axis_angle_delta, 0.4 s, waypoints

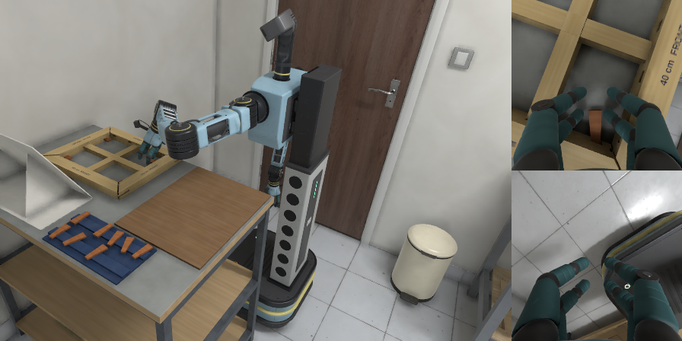R 149 -281 373, 0 0 -100, -83 56 0, 20, tips 19 -18 131, 19 18 131, -19 18 131, -19 -18 131. L 432 349 876, 36 14 -92, 34 -94 -1, 27, tips 19 21 131, 19 -22 131, -19 -27 131, -19 18 131. Base. Camera -518 1255 1634, 39 -75 -53, -86 -50 8

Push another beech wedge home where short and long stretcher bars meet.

right position: 0.0 0.0 0.0; gripper: 2.0; thumb: 0.0 0.0 0.0; index: 0.0 0.0 0.0; middle: 0.0 0.0 0.0; ring: 0.0 0.0 0.0
left position: 1.3 0.7 -0.4; rotation: 0.03 0.27 -0.96 4.1; gripper: 2.7; index: 0.0 0.1 0.0; middle: 0.0 0.0 0.0; ring: 0.0 -0.1 0.0
base: 0.0 0.0 0.0
